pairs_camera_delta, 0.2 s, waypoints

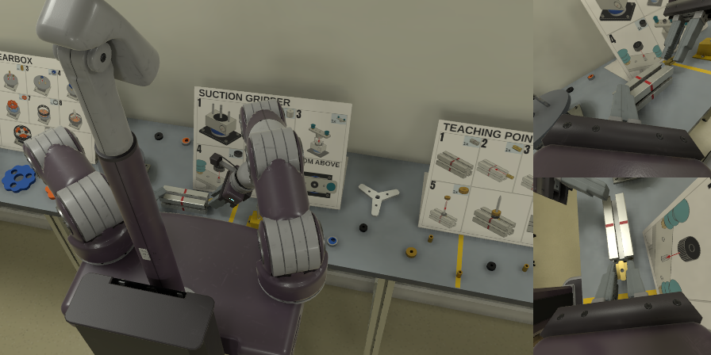R -137 60 1691, -56 38 73, 23 -78 59, 20. L -291 42 1701, 68 -43 59, 58 81 -8, 0. Base. Camera 1417, -5 -61 -79

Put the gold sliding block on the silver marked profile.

R: position x=-6 y=-3 z=+3 rotation rx=+0.0 ry=+0.0 rz=+0.1 grip=-9 | L: position x=+1 y=+3 z=+5 rotation rx=-1.0 ry=-0.8 rz=+0.6 | base forward=+0 left=+0 turn_left=+0.0
